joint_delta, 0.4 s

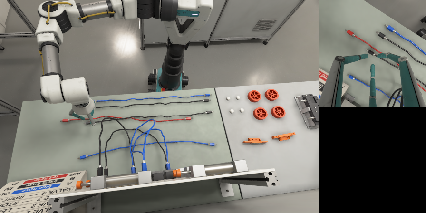R joints 108 68 -101 90 -95 93 100, 550 -438 75, 4 -16 -99, -19 97 -17, 34, tips 0 -24 199, 20 11 200, -20 11 199. Torso joints 291. Base. Camera 797 -125 904, -38 3 -93, -6 100 6

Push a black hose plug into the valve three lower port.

R494518489594406464597488t500505499i493496498m507496499 B500500500
